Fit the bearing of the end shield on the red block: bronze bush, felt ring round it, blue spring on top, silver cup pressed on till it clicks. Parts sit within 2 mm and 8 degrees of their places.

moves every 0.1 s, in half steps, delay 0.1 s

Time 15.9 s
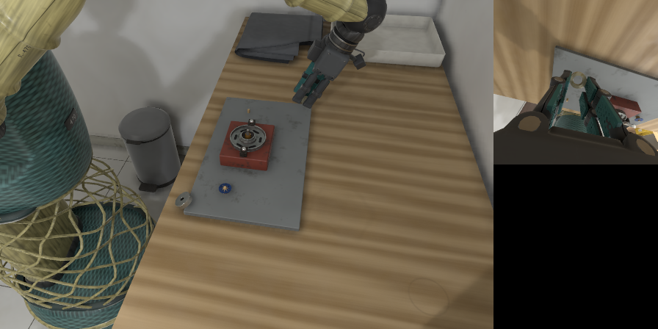C548 R528628423468594507481500402027e447522382

R423478444494498472500e396398481
R424484443494500472500
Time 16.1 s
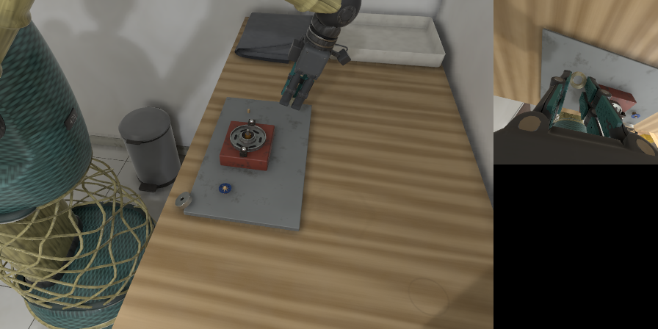C548 R519626416479598504481500402027e436510380

R422488442493500474500
R419492443493500474500
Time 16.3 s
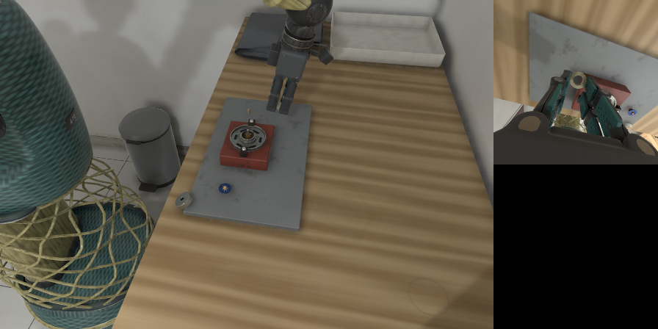C548 R511624410489599502481500402027e424501378

R420498446493500474500
R425500450493500474500
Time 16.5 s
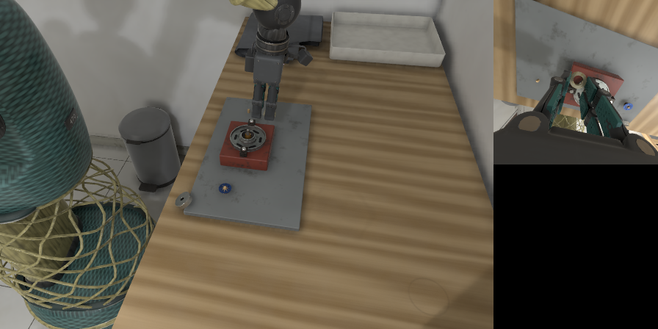C548 R502624404500600500481500402027e412494378

R442504461495500481500
R463508475496500488500
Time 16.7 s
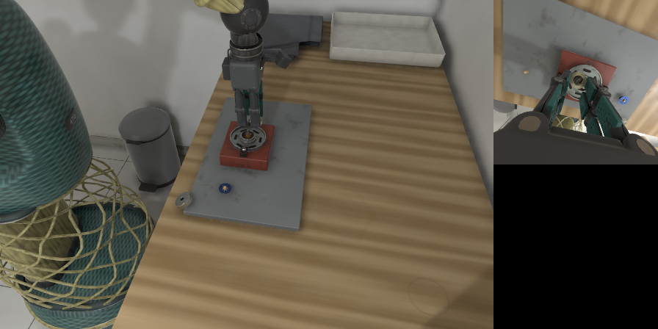C548 R497625400506600499481500402027e403490378

R487508489
R499502497
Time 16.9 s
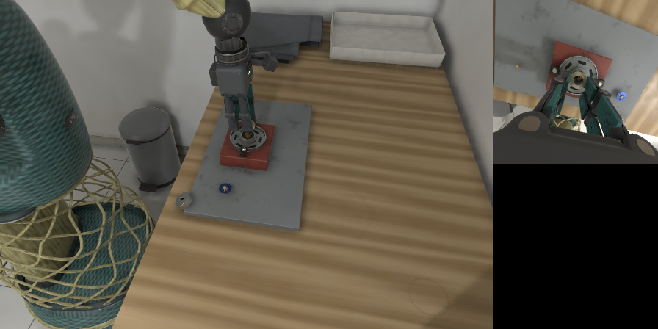C548 R495626399508600498481499402027e401489379

hold
hold
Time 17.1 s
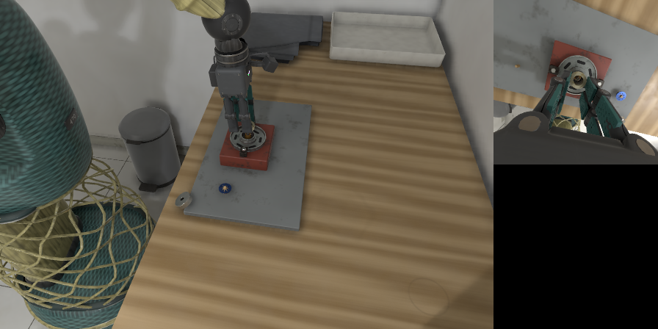C548 R495625399508600498481499402027e401489379

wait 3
R497500501
R497504501
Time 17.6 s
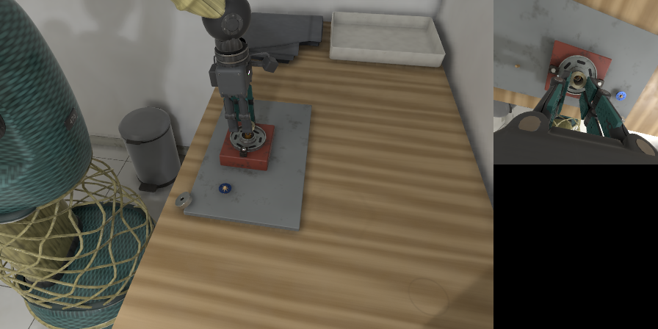C548 R495625399508600498481499402027e401489379

R498506499
R500510500
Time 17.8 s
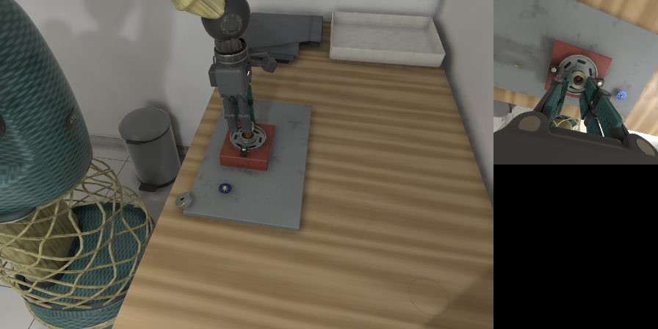C548 R495626399508600498481499402027e401489379

R500510500
R500510500
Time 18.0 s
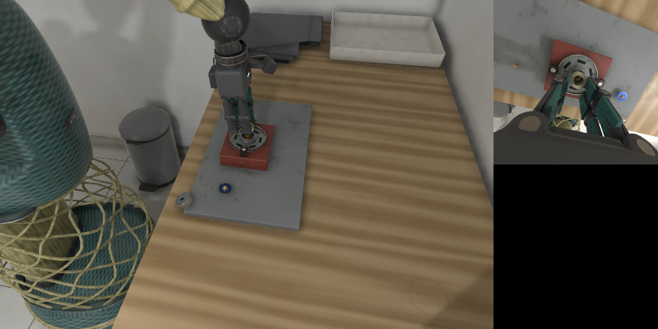C548 R495627399508600498481499402027e402490379

R500510500
R500510500
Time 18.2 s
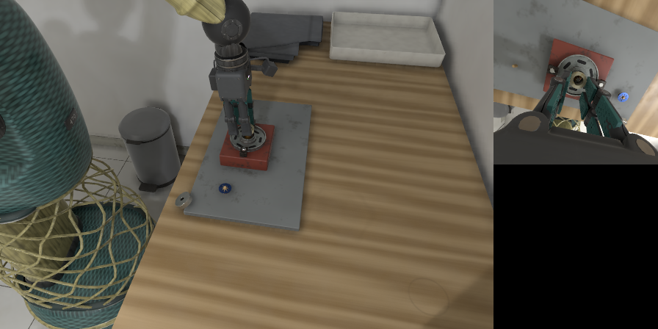C548 R495628399508600498481499402027e403490379

R499510502
R499510502
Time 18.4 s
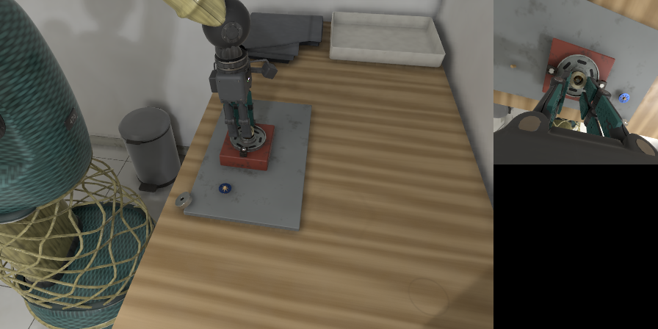C548 R495630399508600498481499402027e403490379

R500510500
R501508498
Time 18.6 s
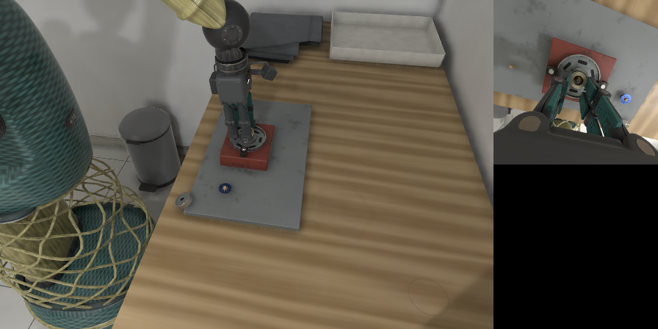C548 R495631399508600498481499402027e404491380

R500500500
hold
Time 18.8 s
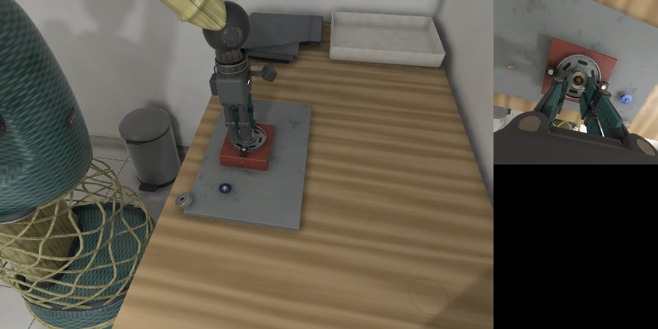C548 R495631399508600498481499402027e404491379

hold
hold
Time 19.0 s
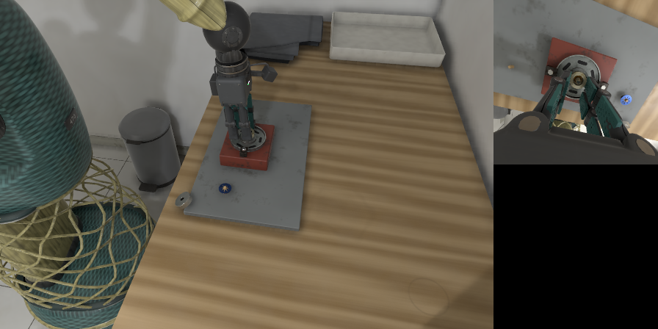C548 R495631399508600498481499402027e404491380

hold
hold
R500500500500500500510
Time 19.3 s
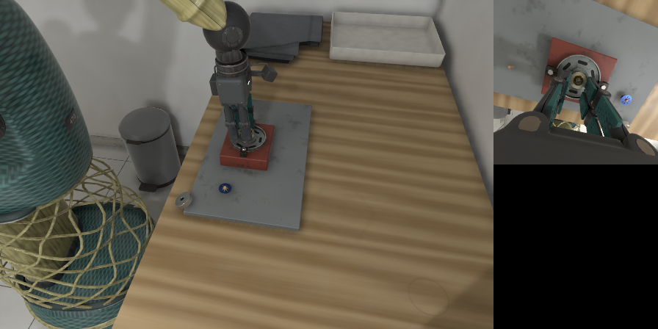C548 R495631399508600498481499402027e404491380

hold
hold
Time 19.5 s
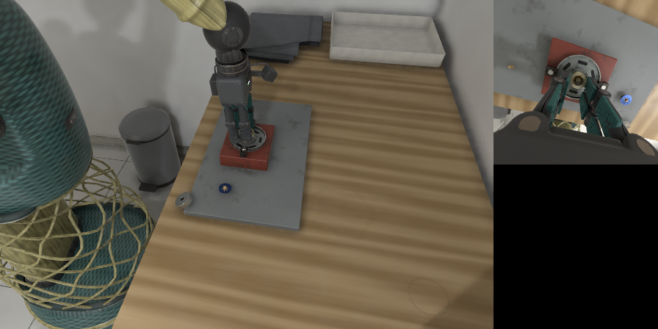C548 R495631399508600498481499402037e404491380

hold
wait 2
R498494499
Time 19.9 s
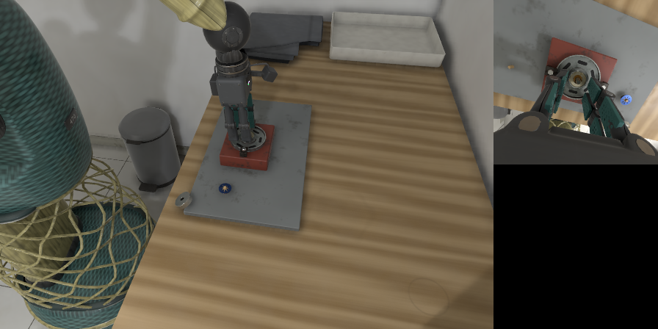C548 R495631399508600498481499402037e404491380

R497486497
R493476480
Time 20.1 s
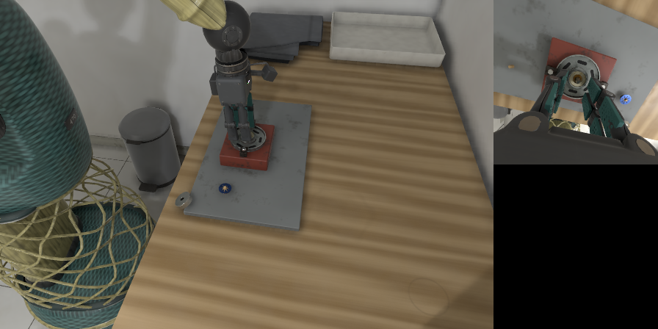C548 R495630398508600498481499402037e403490379

R488470459501498503505
R481478437502496505500
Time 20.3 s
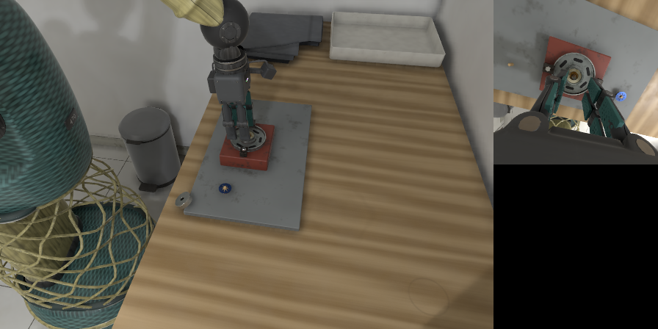C548 R493626392507600498482500402042e400489375

R478492423502496505500
R477506420500496504500
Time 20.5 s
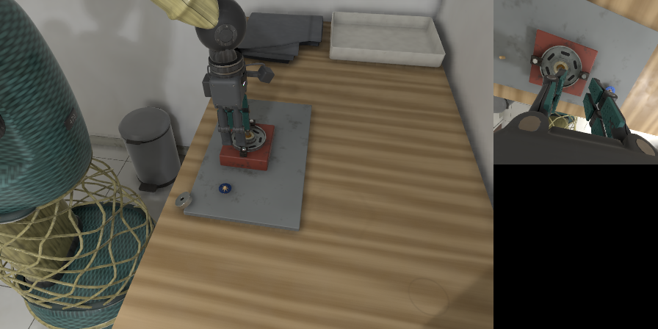C548 R491625385505600499483500401042e399488368

R477518420500496506500
R479530426500494506500
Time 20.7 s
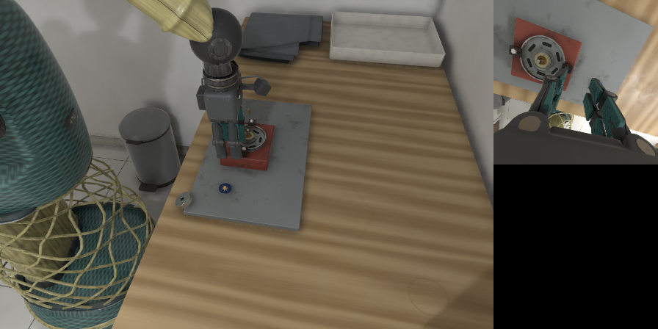C548 R488628374503600500485500401042e399488361

R485538434500494504500
R489538457500498504500
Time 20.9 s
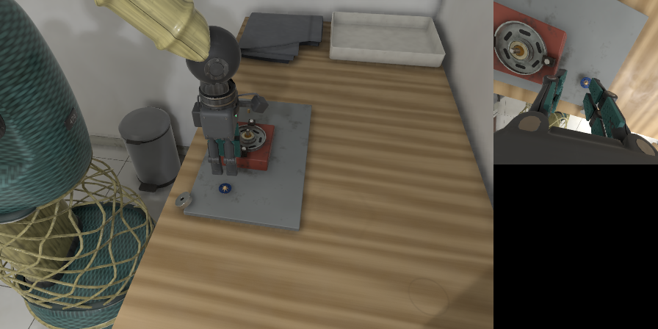C548 R487631369502600500487500401042e400489356

R493530480
R498516495499498502500
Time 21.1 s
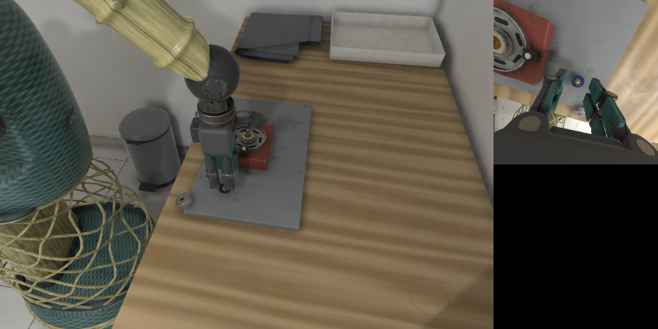C548 R486635366500600500487501401042e403490354

R500504500
R500500500
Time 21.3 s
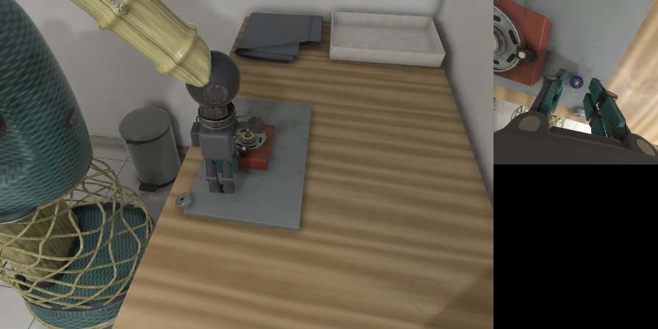C548 R486636366500600500488500401042e403490353

hold
hold
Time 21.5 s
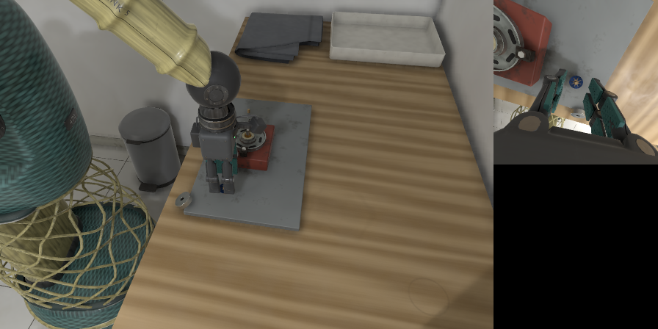C548 R486636366500600500488500401042e403490354

hold
hold
R500510500
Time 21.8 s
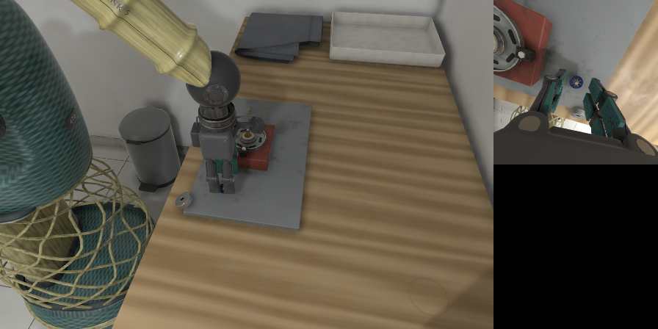C548 R486636366500600500488500401042e403490354

R502522501
R503526499
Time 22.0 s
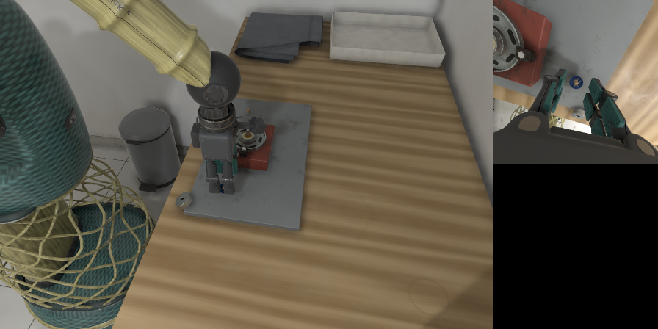C548 R486637366500600500488500401042e405491354

R502522501
R500514500
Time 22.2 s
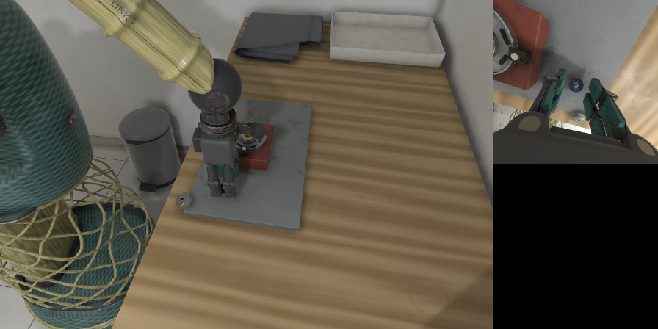C548 R486640366500600500488500401042e407492354

R498510499
hold
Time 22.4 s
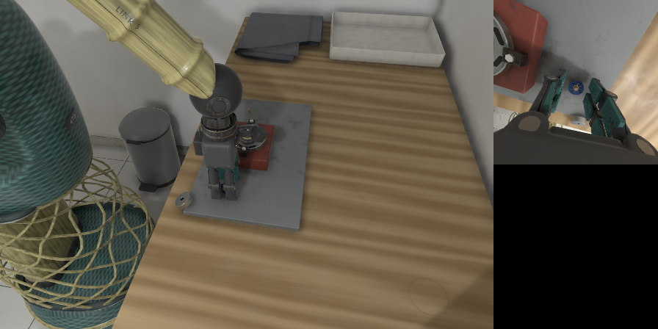C548 R486642366500600500488500401042e408492354

R499502502
R499500502500500500480
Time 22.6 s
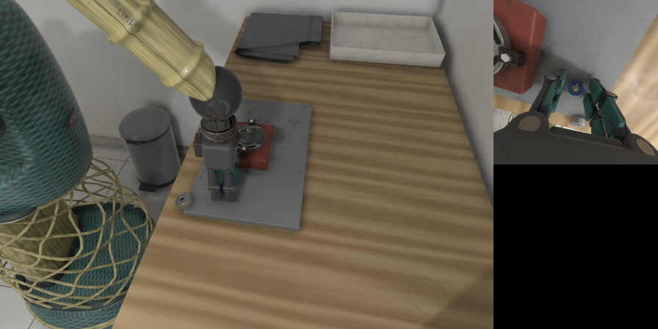C548 R486642366500600500488500401042e408492354

hold
hold
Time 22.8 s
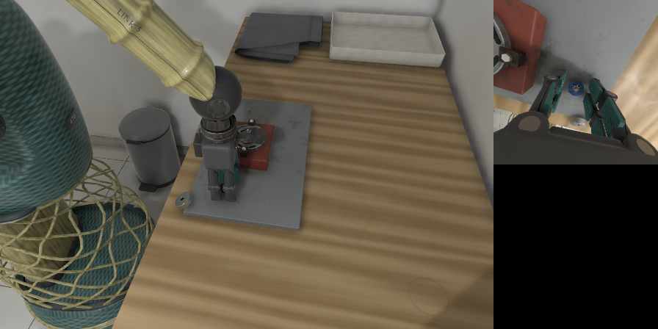C548 R486642366500600500488500401024e408492354

hold
R500500500500500500496
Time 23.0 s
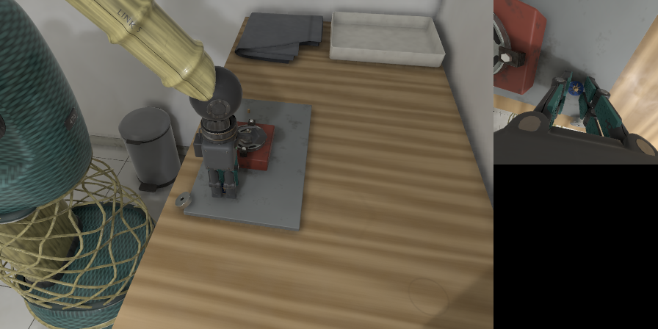C548 R486642366500600500488500401024e408492354

hold
hold
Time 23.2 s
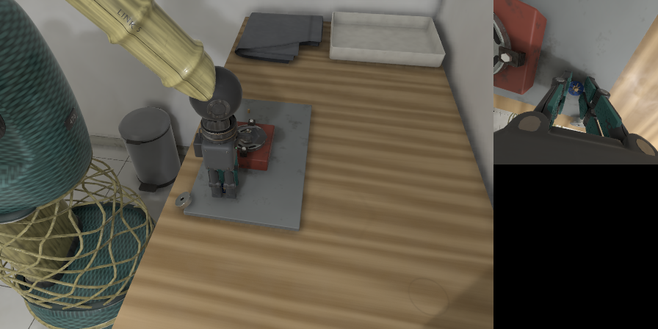C548 R486642366500600500488500401024e408492354

hold
R499492502
R500484504
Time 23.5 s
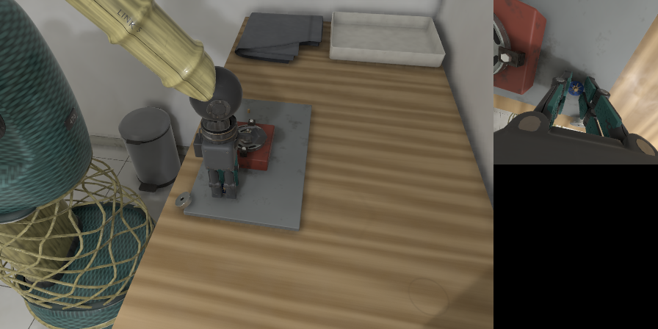C548 R486641366500600500488500401024e408492354

R504464512
R510448525
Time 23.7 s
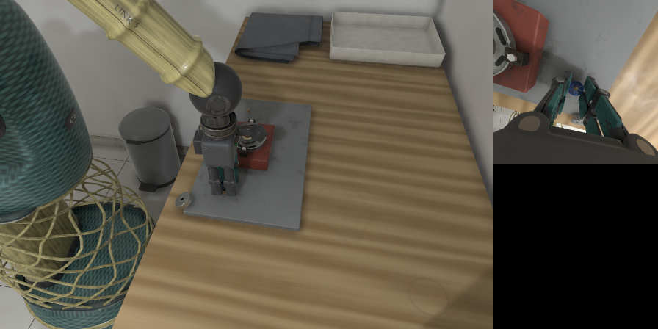C548 R487638367500600500488500401024e406491354

R519444546
R525450563
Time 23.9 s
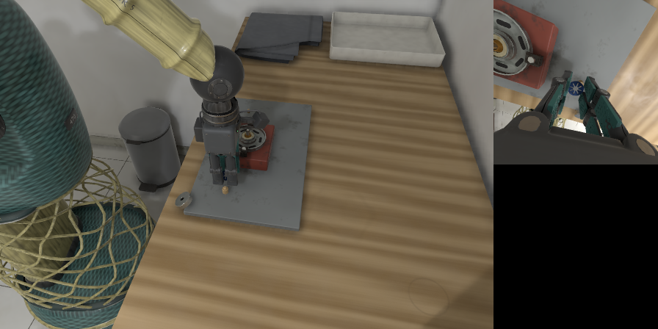C548 R489630373500600500488500401024e403490357

R529464575e500498539
R531476581e512504541
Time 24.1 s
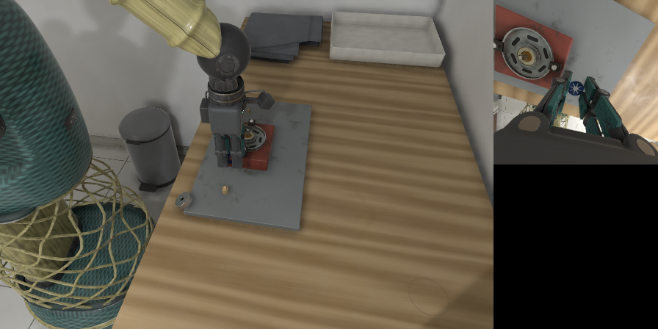C548 R492627382499600500488500401024e403489362

R533488581501500498500e519508544
R531496576e524512544
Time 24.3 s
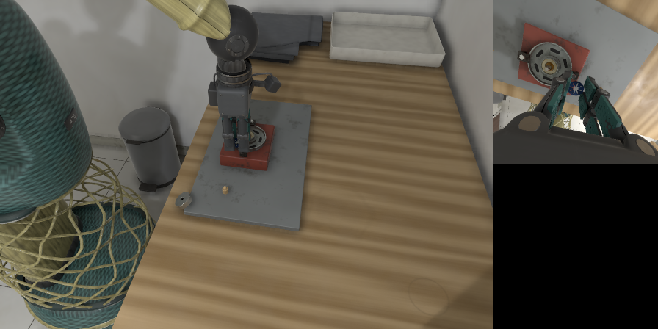C548 R495626389500600500488500401024e405490367

R523504558e522512532
R514508535e516510519
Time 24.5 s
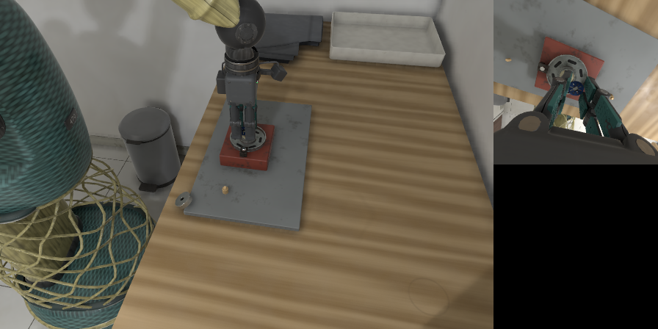C548 R498627397500600500488500401024e407492372

R507506516e510506506
Re504502501
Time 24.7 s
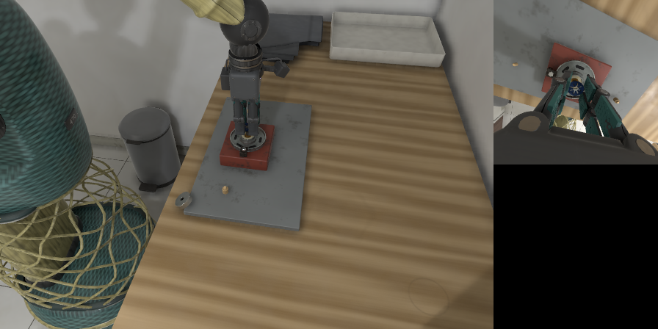C548 R499627398500600500488500401024e408492373

hold
R498500499
hold
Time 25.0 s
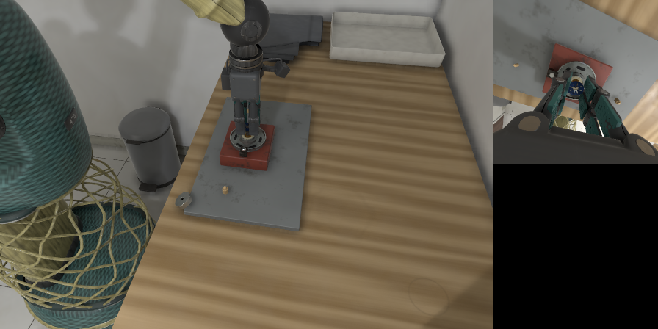C548 R499627398500600500488500401024e408492373

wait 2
R500502500
R500504500
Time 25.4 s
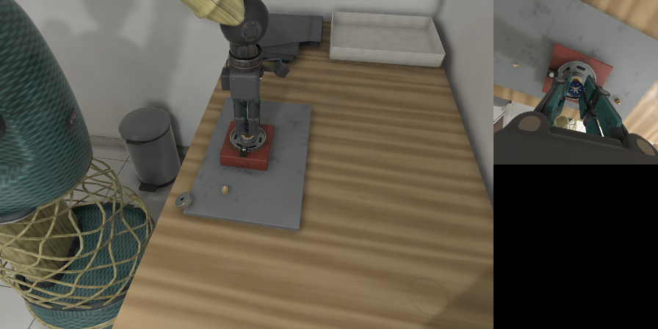C548 R499628398500600500488500401024e409492373

R497506501
R497506501
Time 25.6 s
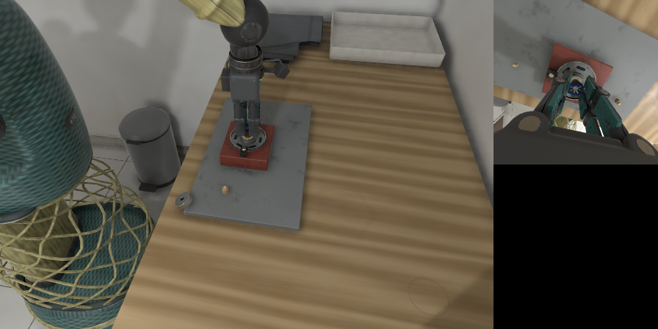C548 R498628398500600500488500401024e409492373

R500508500
R502508501
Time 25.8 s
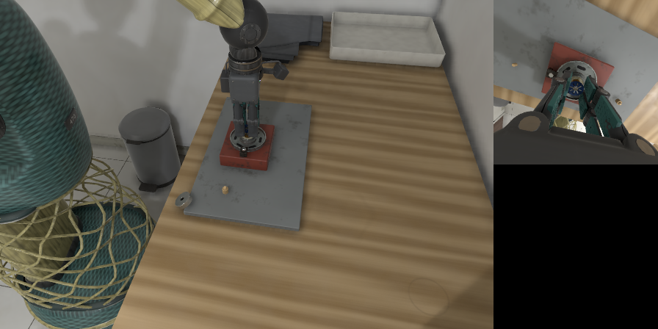C548 R498629398500600500488500401024e409493373

R502508501
R500508500
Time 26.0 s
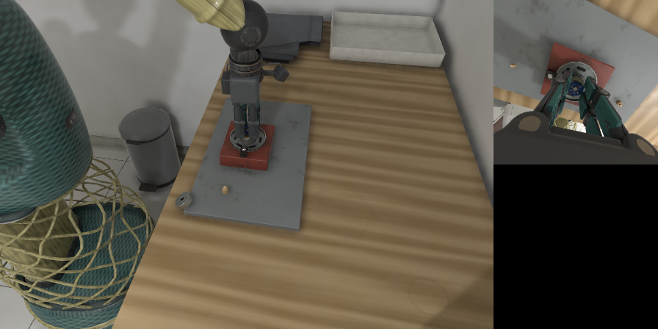C548 R499630398500600500488500401024e410493373

R498508499
R500508500
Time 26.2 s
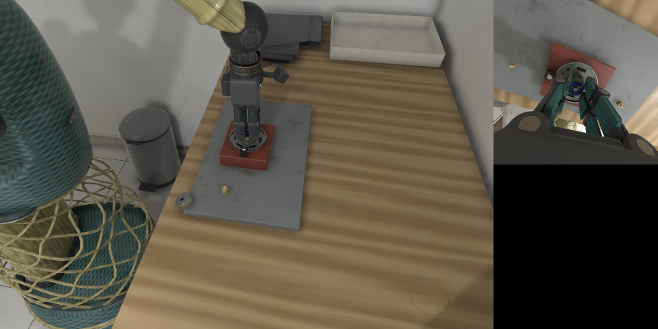C548 R499631398500600500488501401024e410493373

hold
R499502502
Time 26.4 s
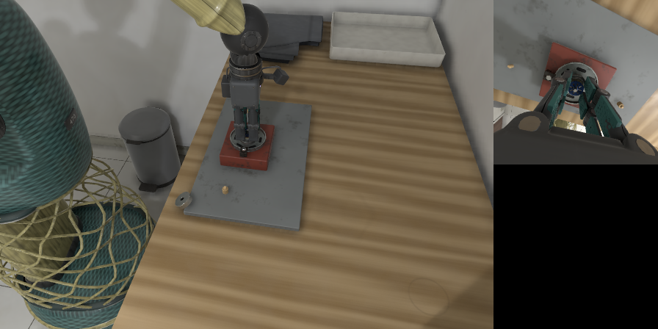C548 R499632398500600500488500401024e411493373

R499500502500500500510
R500500500
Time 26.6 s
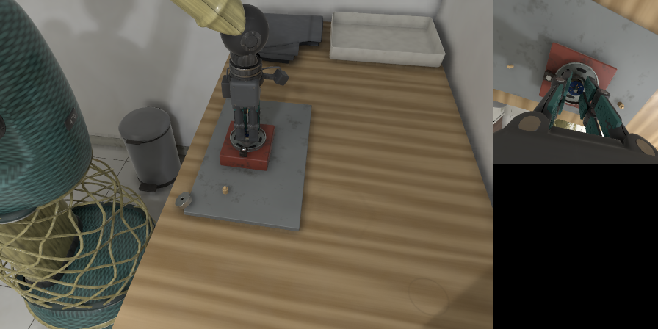C548 R498632398500600500488500401026e411493373

hold
hold
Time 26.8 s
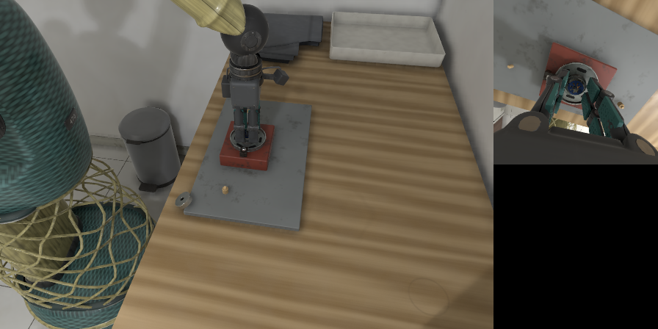C548 R499632398500600500488500401034e411493373

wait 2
R498492499
R493484495
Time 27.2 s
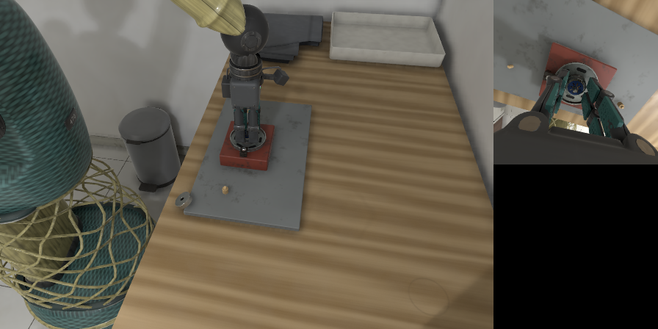C548 R498631398500600500488500401034e411493373

R476470480499502497500
R455462461499502497518
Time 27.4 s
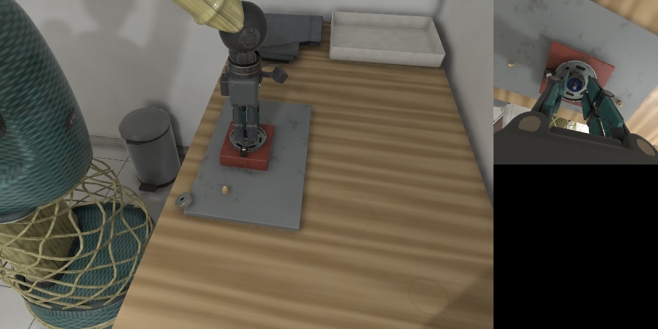C548 R497628396501600500487500401034e407491372

R434470444500504496500
R423486434498504495500
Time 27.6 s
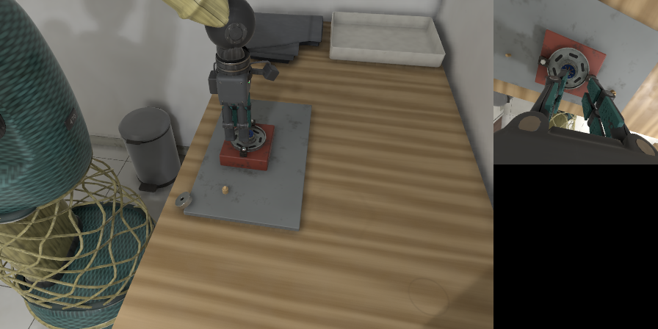C548 R487624388503600500485500401052e399488369

R420502430498504495500
R424510436498502495500
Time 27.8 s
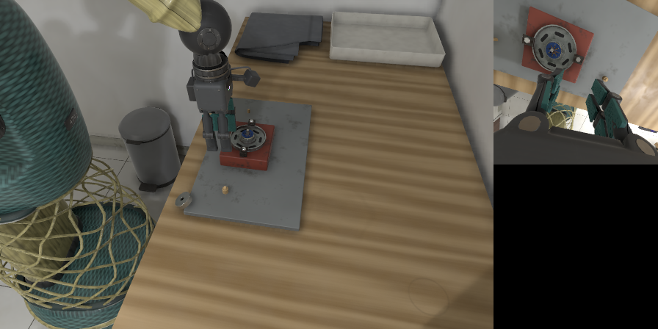C548 R481624382505600499485500401052e390485365

R439514446500502496500e454488463
R452516458499502497500e474496430
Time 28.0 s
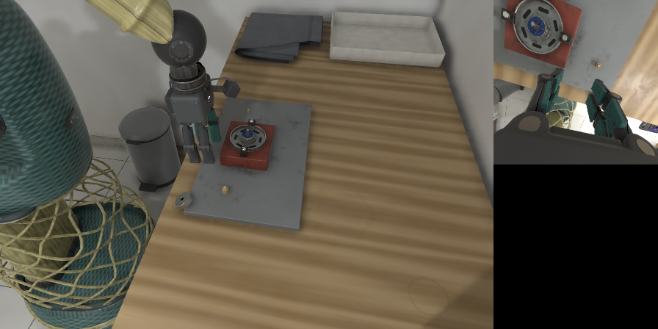C548 R472626375508600499484501401052e384483361

R461516463498502499500e487506384
R459520461499502497500e492518355
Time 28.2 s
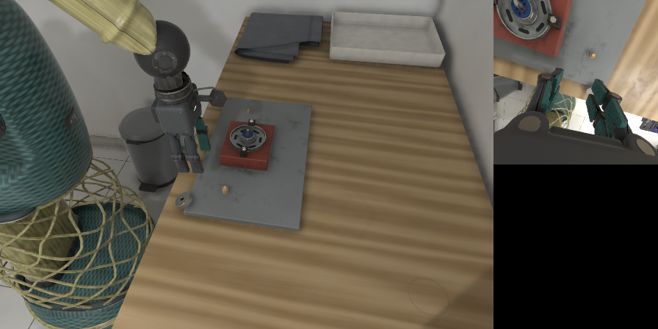C548 R469628372508600499483500401052e383484349

R448534452498504495500e490526353
R447546454498504495500e493530379
